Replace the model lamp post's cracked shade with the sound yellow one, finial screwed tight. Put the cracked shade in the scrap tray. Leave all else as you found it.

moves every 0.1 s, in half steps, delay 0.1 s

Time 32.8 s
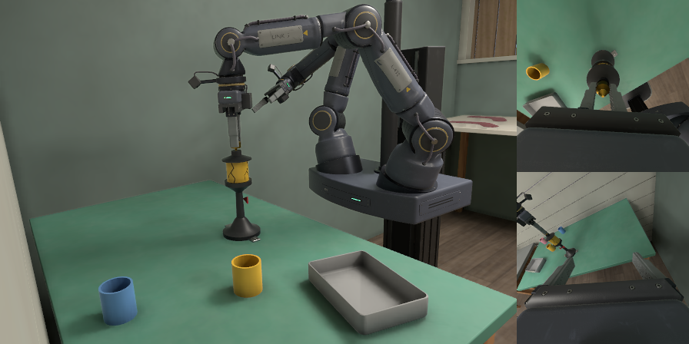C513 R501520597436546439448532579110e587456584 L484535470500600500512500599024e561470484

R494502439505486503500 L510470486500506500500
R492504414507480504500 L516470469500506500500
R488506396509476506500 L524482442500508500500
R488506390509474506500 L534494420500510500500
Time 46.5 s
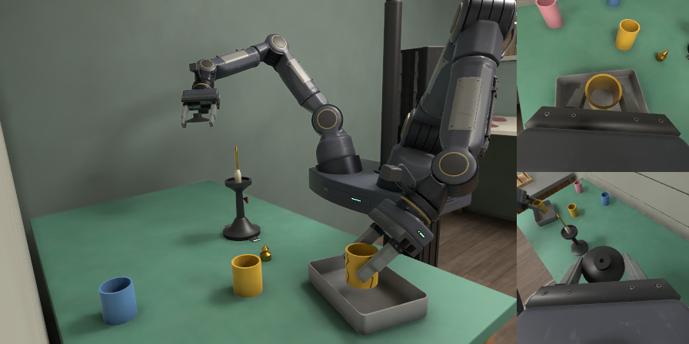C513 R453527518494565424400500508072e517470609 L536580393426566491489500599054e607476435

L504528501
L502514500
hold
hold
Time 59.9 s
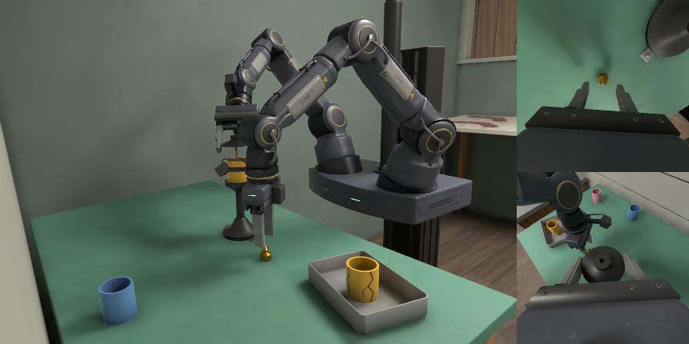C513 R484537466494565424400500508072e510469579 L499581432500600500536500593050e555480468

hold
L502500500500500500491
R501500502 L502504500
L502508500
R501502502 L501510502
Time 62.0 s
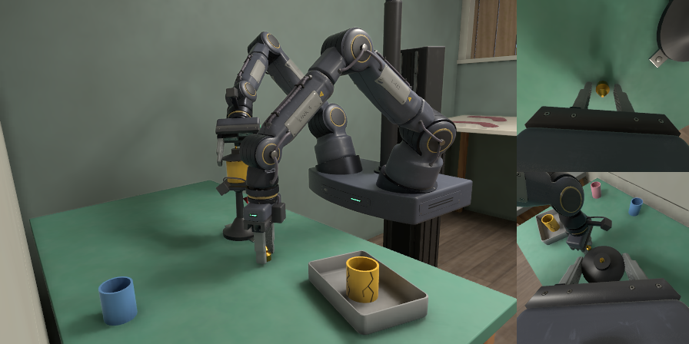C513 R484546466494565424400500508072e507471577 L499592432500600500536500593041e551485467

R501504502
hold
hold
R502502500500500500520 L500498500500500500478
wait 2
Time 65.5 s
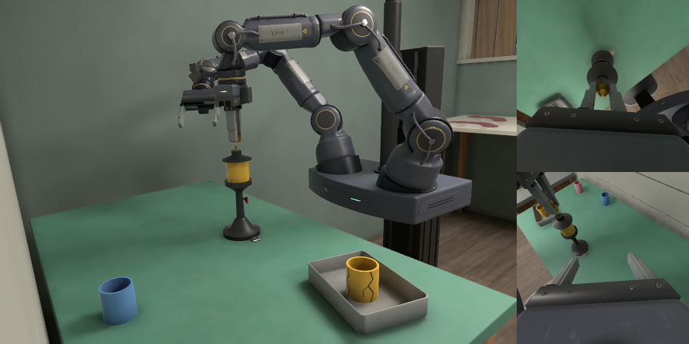C513 R453527518494565424400500508092e516471611 L484533470500600500525500597024e560469489

L502500499
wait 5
R505498497 L505498497
hold
hold
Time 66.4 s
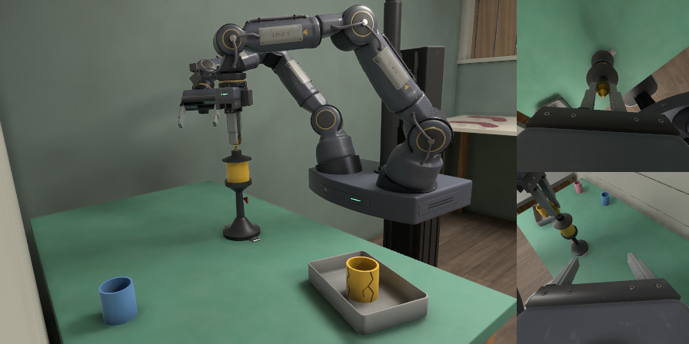C513 R453527518494565424400500508092e516471611 L484533470500600500525500597024e561469489

hold
L502500499
L500502498
L500506498
L502508499
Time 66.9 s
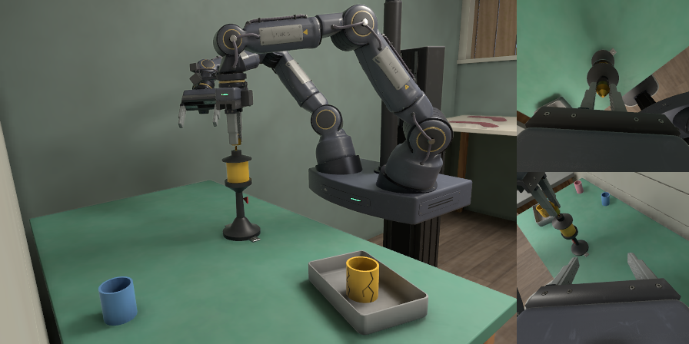C513 R454527518494565424400500508092e516471611 L484534470500600500525500597024e560469489

L504512499
L502512500
hold
hold
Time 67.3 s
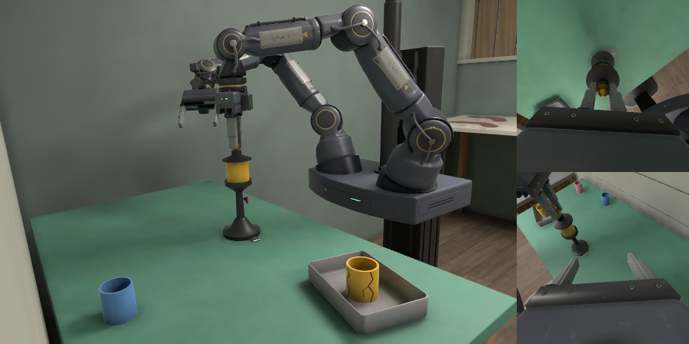C513 R454527518494565424400500508092e516471611 L484536470500600500525500597024e560470489

L504502499500510500500
L504502499500526500500
L504502499500558500500
L504502499500590500500
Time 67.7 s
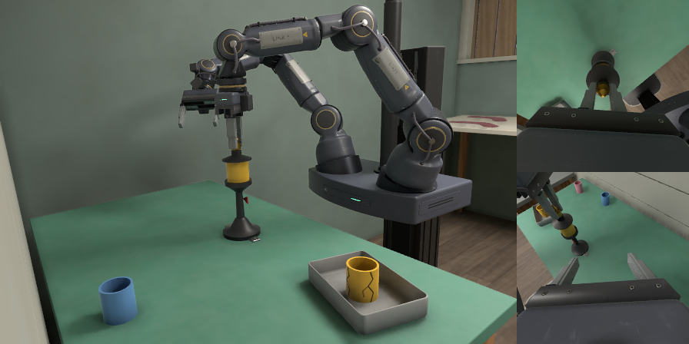C513 R454527518494565424400500508092e516471611 L484536470500600500533500594024e560469489

L504502499500606500500
L502502499500608500500
L502502499498608500500
L502502499500608500500
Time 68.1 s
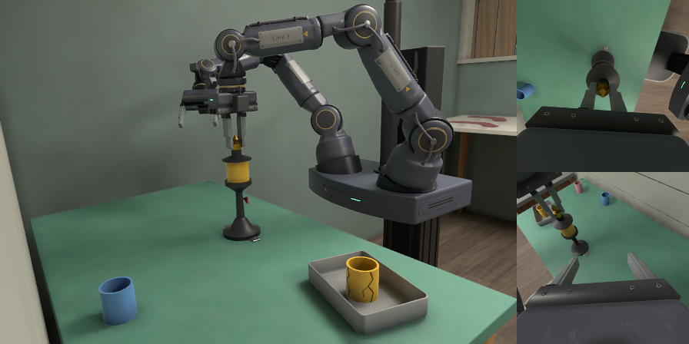C513 R454527518494565424400500508092e516471611 L484536470500600500587500550024e561469484

L502502499500610500500
L502502499500608500500
L502502499500610500500
L502502499500608500500
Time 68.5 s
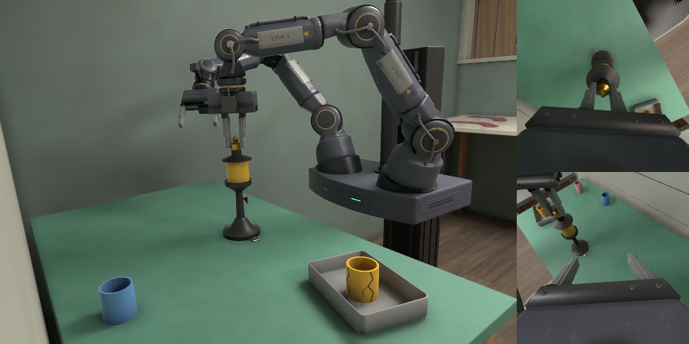C513 R454527518494565424400500508092e516471611 L484536470500600500596500472024e562470479

L502502499500608500500
L502502499500608500500
L502502499500610500500
L502502499500610500500
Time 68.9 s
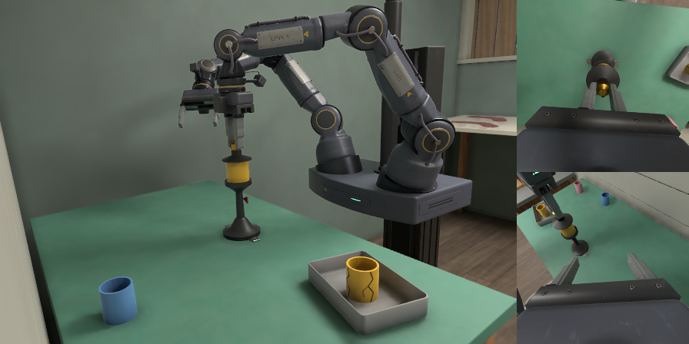C513 R454527518494565424400500508092e516471611 L484536470500600500549500413024e562471475

L502502499500608500500
L502502499500608500500
L502502499500610500500
L502502499500610500500
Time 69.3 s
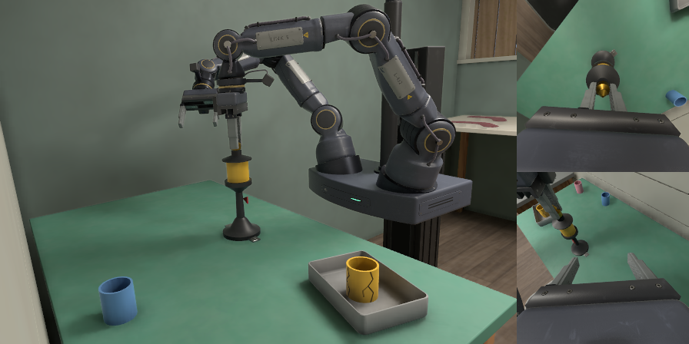C513 R454527518494565424400500508092e516471611 L484536470500600500471500404024e562472470

L502502499500608500500
L502502499500608500500
L502502499500608500500
L502502499500610500500
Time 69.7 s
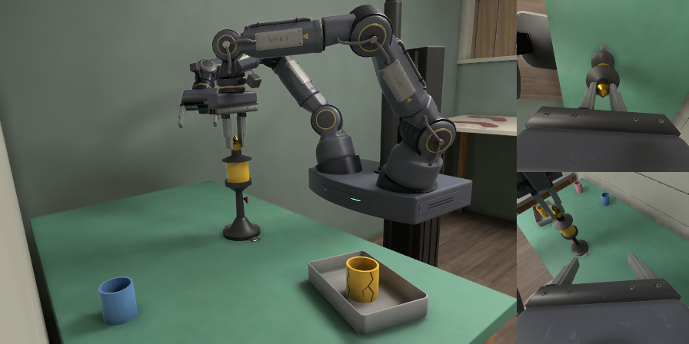C513 R454527518494565424400500508092e516471611 L484536470500600500412500453024e562474466

L502502499500608500500
L502502499500610500500
L504502499500610500500
L504502499500608500500
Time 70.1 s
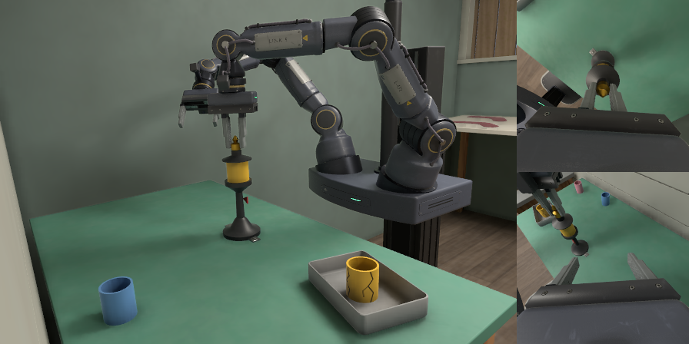C513 R454527518494565424400500508092e516471611 L484536470500600500405500531024e562476462

L504502499500610500500
L504502499500602500500
L504502499500572500500
L504504499500542500510
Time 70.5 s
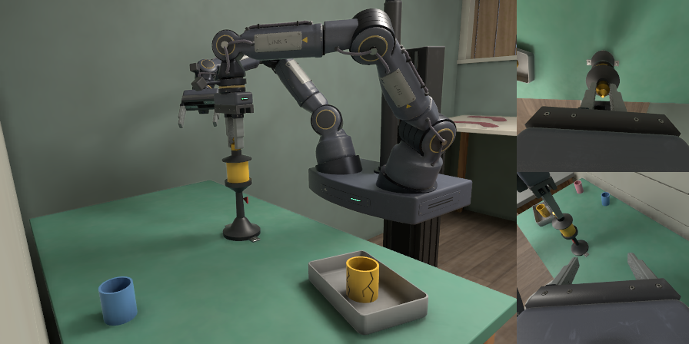C513 R454527518494565424400500508092e516471611 L484537470500600500454500589024e562478459

L504504499500510500500
L504502499500482500500
L504502499500442500500
L502502499500406500500
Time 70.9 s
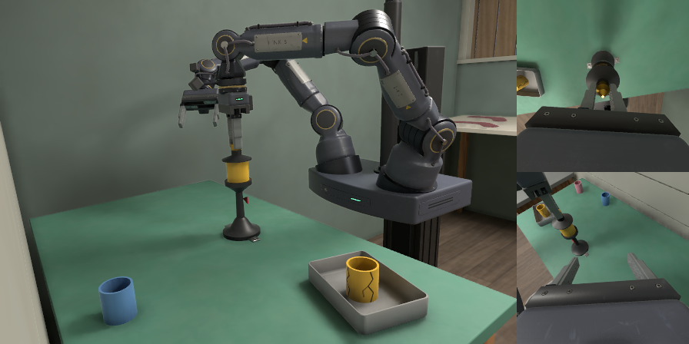C513 R454527518494565424400500508092e516471611 L484537470500600500464500593028e562478458

L502498500500390500500
L502498500500388500500e499494512
R502498500 L502498500500386500500
L502498500500386500500
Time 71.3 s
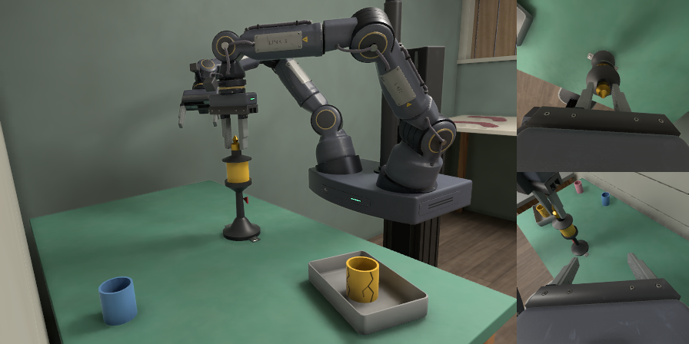C513 R454526518494565424400500508092e516471611 L484537470500600500410500545034e562476461

L502498500500390500500
L504498499500386500500
L504498499500388500500
L502498500500386500500
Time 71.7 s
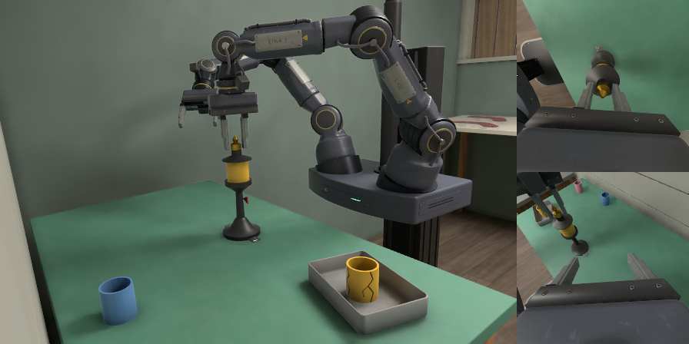C513 R453527518494565424400500508092e516471611 L484537470501600500407501463034e562474465

L502498500500388500500
L502498500500386500500
L504498499500390500500
L502500499500390500500
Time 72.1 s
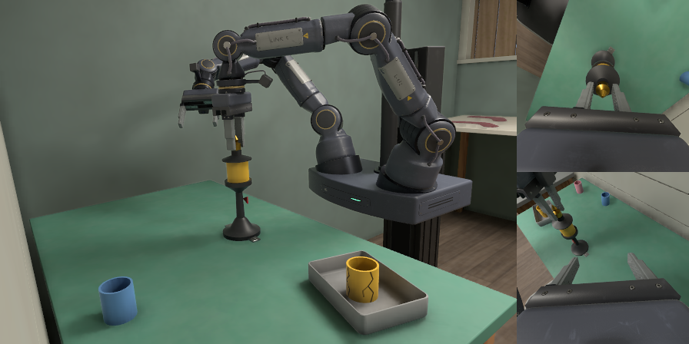C513 R453527518494565424400500508092e516471611 L484537470500600500466500406034e562472470

L502500500500390500500
L502498500500388500500
L504498501500386500500
L502498499500388500500
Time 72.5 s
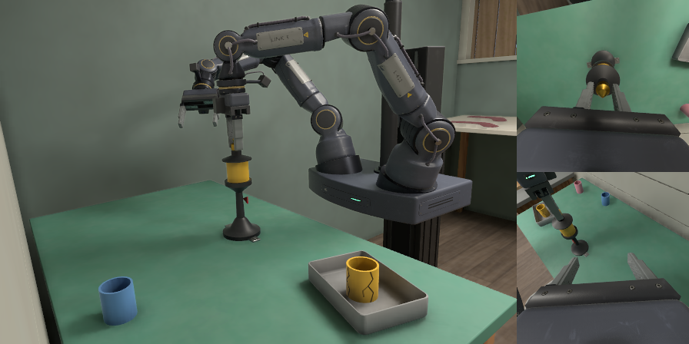C513 R453527518494565424400500508092e516471611 L484537470500600500546500411034e562471474

L502498499500390500500
L502498500500388500500
L504500501500388500500
L504500499500388500500
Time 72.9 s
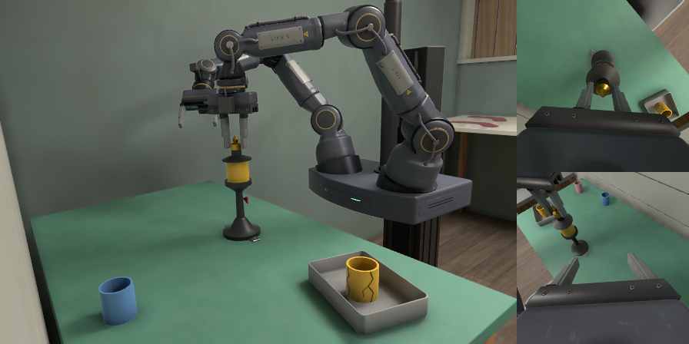C513 R453527518494565424400500508092e516471611 L484537470500600500597500474034e562470479

L502498499500390500500
L502498499500388500500
L502498499500386500500
L502498500500388500500
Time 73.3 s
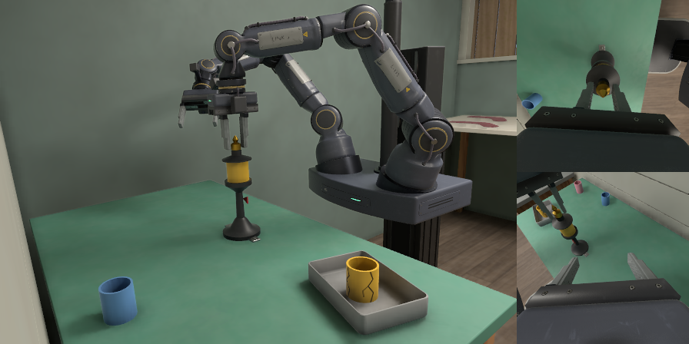C513 R453527518494565424400500508092e516471611 L484537470500600500584500554034e561469484

L502498499498388500500
L504498499498394500485
L504498501500424502500
L502498499500458502500
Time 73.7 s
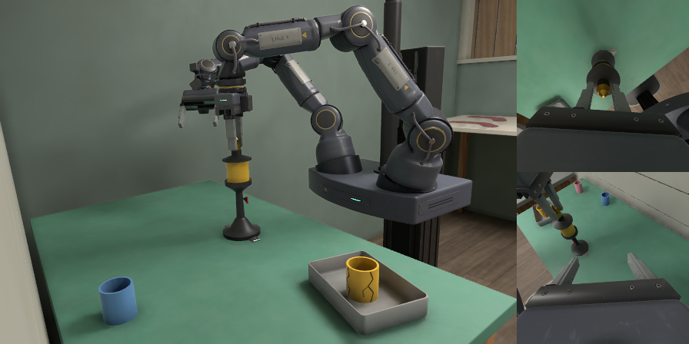C513 R453527518494565424400500508092e516471611 L484537470500600500518500598034e560470490

L502498499500484500500
hold
L502500499500500500500
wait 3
L502500499500510500500
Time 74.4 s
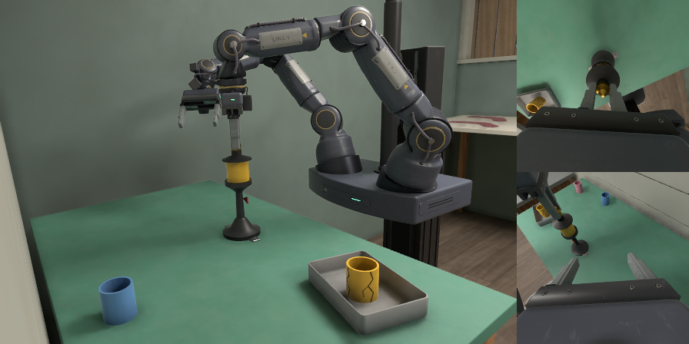C513 R454527518494565424400500508092e516471611 L484537470500600500499500600024e560470491

L502500499500526500500
L502500499500558500500
L502500499500592500500
L502500499500608500500
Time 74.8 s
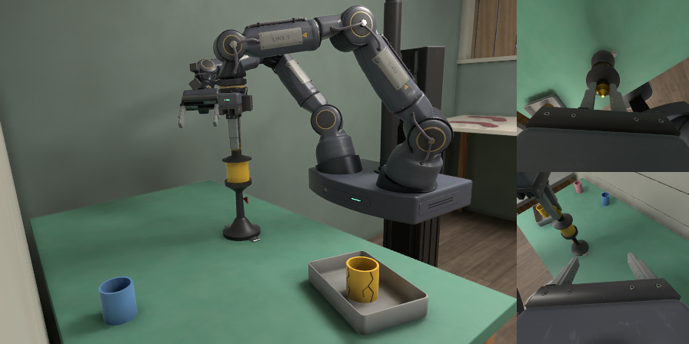C513 R454527518494565424400500508092e516471611 L484537470500600500521500598024e560470489

L502500499500610500500
L502500499500614500500
L502500499500612500500
L502500500500612500500
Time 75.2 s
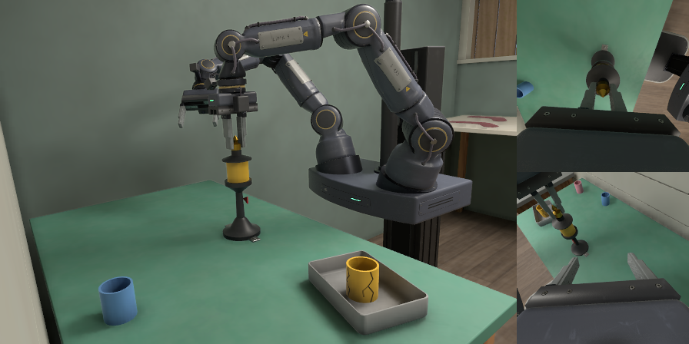C513 R453527518494565424400500508092e516471611 L484537470500600500586500551024e561469484

L502500500500612500500
L502500500500612500500
L504500499500610500500
L504500499500612500500
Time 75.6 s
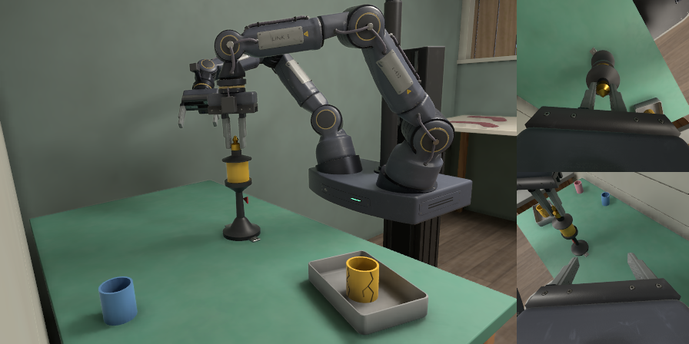C513 R454527518494565424400500508092e516471611 L484537470500600500596500471024e562470479

L504500499500612500500
L504500499500612500500
L504500499500612500500
L504500499500612500500
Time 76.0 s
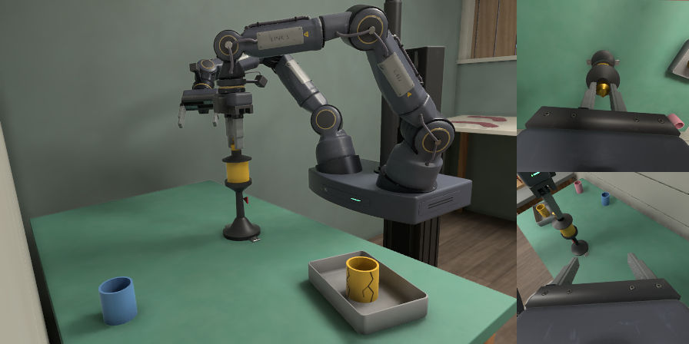C513 R453527518494565424400500508092e516471611 L484537470500600500543500410024e562471474

L504500499500614500500
L504500499500612500500
L504500499500612500500
L504500499500612500500
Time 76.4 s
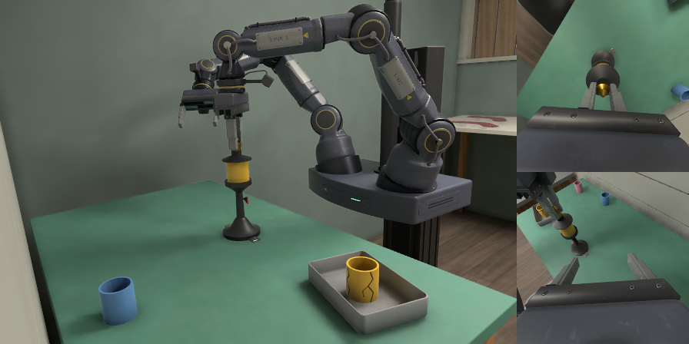C513 R453527518494565424400500508092e516471611 L484537470500600500462500407024e563472469

L504500499500612500500
L504500499500612500500
L504500499500612500500
L502500499500612500500
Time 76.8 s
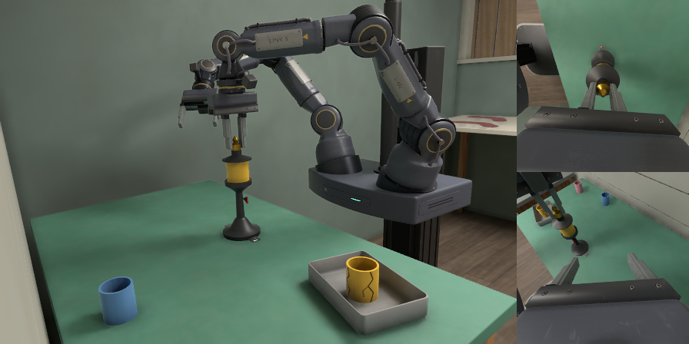C513 R453527518494565424400500508092e516471611 L484537470500600500406500465024e563474465

L502500499500612500500
L502500499500612500500
L502500499500610500500
L502500499500612500500
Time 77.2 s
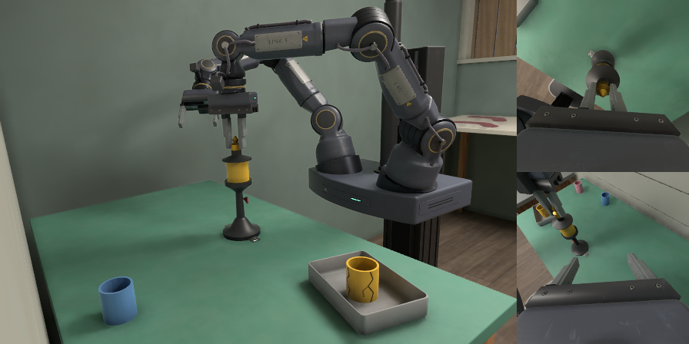C513 R454527518494565424400500508092e516471611 L484537470500600500411500546024e562476461

L502500499500606500500
L502500499500576500500
L502500499500538500510
L502500499500508500500
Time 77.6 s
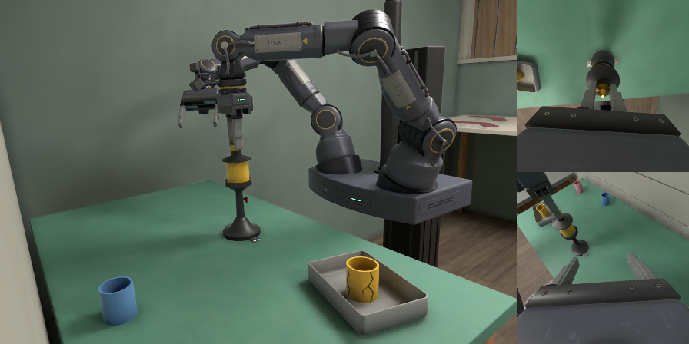C513 R454527518494565424400500508092e516471611 L484537470500600500463500593024e562479458

L502500499500480500500
L502500500500440500500
L504498501500408500500
L504498501500392500500
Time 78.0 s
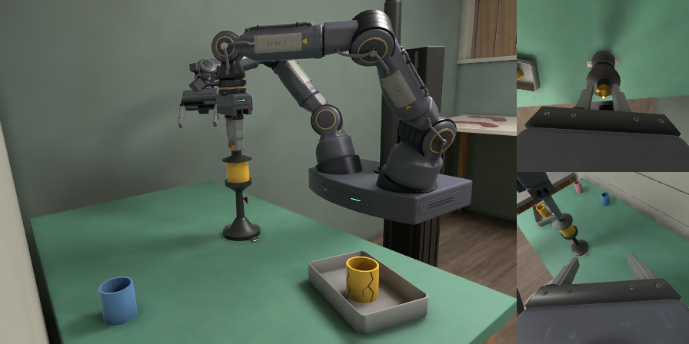C513 R453527518494565424400500508092e516471611 L484537470500600500450500587034e562478459

L502498500500388500500
L502498500500388500500
L502498500500388500500
L502498499500386500500
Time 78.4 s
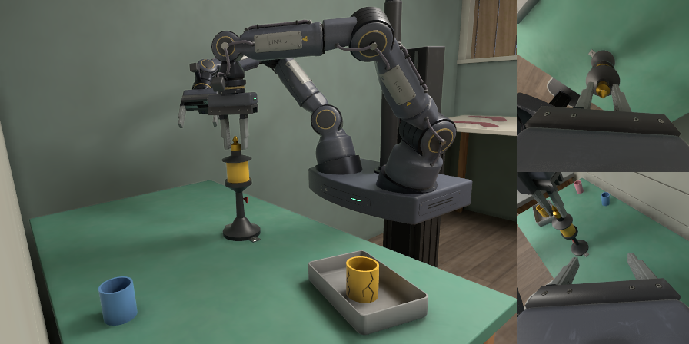C513 R453527518494565424400500508092e516471611 L484537470500600500403500523034e562476463

L502498499500388500500e499494512
L504498499500388500500
L504498501500390500500
L502498500498386500500
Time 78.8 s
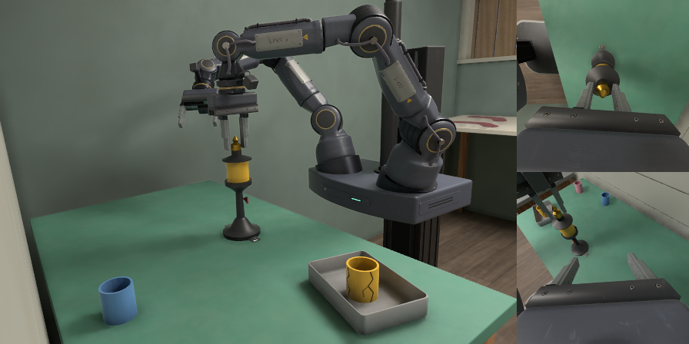C513 R453526518494565424400500508092e516471611 L484537470500600500417501444034e563474466

L502498500498390500500
L502498500500388500500
L504498499500388500500
L502498499500390500500
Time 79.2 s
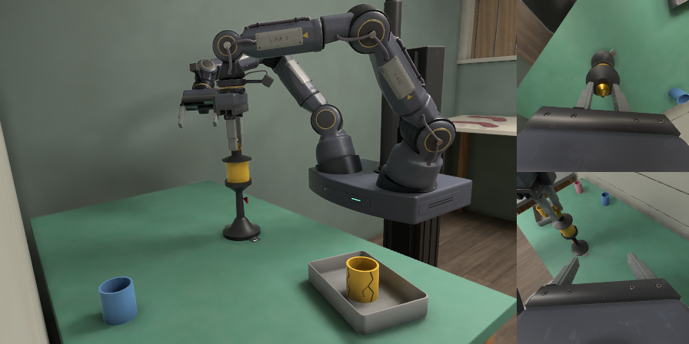C513 R453527518494565424400500508092e516471611 L484537470501600500487500401034e562472471

L502500500500388502500
L502500500500388502500
L504498501500388500500
L502498499500388500500
